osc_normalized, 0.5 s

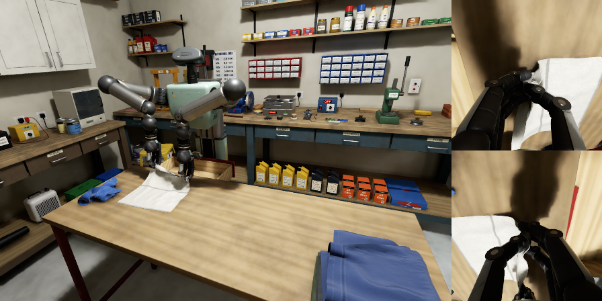R 418 -73 920, 11 1 -99, -99 -1 -11, 0, tips 0 -5 145, 23 -5 144, 0 10 149, -23 -4 144. L 447 154 902, 12 -1 -99, 99 0 12, 0, tips 0 5 143, 23 -1 144, 0 -12 148, -23 -2 144. Base. Camera 1318 817 1463, -83 -41 -37, -42 91 -5

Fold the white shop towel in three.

[-0.241, 0.005, -0.238, -0.004, 0.114, -0.002, 1.00, 0.000, 0.000, 0.000, 0.000, 0.000, 0.000, 0.000, 0.000, 0.000, 0.000, 0.000, 0.000, -0.197, 0.005, -0.169, 0.007, 0.138, -0.002, 1.00, 0.000, 0.000, 0.000, 0.000, 0.000, 0.000, 0.000, 0.000, 0.000, 0.000, 0.000, 0.000, 0.000, 0.000, 0.000]
